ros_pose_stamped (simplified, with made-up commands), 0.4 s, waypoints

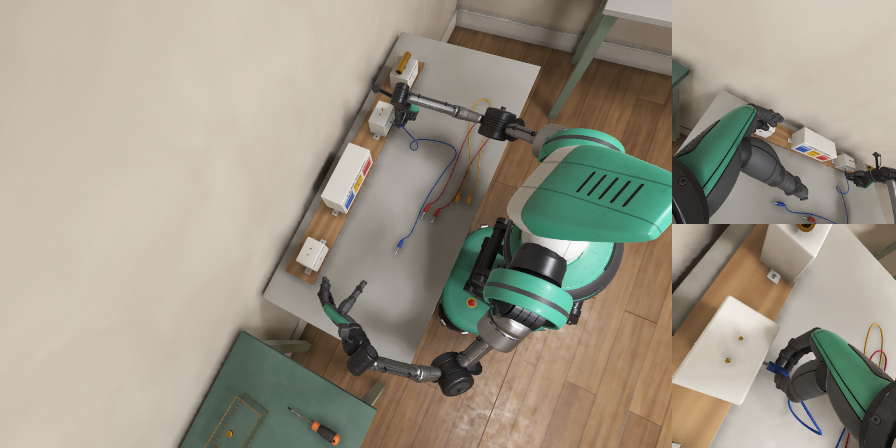R 621 -306 59, 6 42 -91, -9 -90 -42, 7, tips 15 38 122, 23 62 124, 6 60 123, -10 43 56, -22 42 51. L 478 362 360, 21 -91 -36, -92 -31 25, 96, tips 15 12 123, 21 -106 124, 4 -106 125, -13 -107 122, -28 -104 102. Base. Camera 239 411 1402, 30 -17 -94, -87 -44 -20
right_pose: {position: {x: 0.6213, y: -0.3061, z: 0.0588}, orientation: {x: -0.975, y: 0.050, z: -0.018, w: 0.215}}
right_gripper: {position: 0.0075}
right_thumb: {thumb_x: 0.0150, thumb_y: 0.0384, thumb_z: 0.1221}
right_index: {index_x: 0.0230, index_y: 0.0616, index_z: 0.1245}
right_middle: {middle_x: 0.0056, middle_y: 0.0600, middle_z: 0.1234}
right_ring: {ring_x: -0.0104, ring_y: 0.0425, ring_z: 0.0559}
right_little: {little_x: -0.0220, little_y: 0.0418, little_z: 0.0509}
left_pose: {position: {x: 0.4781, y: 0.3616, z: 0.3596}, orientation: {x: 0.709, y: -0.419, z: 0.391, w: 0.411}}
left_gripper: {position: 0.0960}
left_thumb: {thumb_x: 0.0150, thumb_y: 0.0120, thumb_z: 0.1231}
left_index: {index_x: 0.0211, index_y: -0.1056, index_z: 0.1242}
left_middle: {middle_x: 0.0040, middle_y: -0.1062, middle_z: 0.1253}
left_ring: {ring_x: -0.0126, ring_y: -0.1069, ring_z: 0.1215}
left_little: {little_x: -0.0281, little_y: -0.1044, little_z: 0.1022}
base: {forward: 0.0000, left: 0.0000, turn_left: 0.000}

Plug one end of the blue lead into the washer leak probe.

right_pose: {position: {x: 0.6245, y: -0.3064, z: 0.0586}, orientation: {x: -0.975, y: 0.051, z: -0.017, w: 0.215}}
right_gripper: {position: 0.0000}
right_thumb: {thumb_x: 0.0165, thumb_y: 0.0484, thumb_z: 0.1190}
right_index: {index_x: 0.0222, index_y: 0.0560, index_z: 0.1226}
right_middle: {middle_x: 0.0059, middle_y: 0.0562, middle_z: 0.1220}
right_ring: {ring_x: -0.0104, ring_y: 0.0435, ring_z: 0.0559}
right_little: {little_x: -0.0213, little_y: 0.0410, little_z: 0.0507}
left_pose: {position: {x: 0.4780, y: 0.3618, z: 0.3596}, orientation: {x: 0.709, y: -0.419, z: 0.391, w: 0.411}}
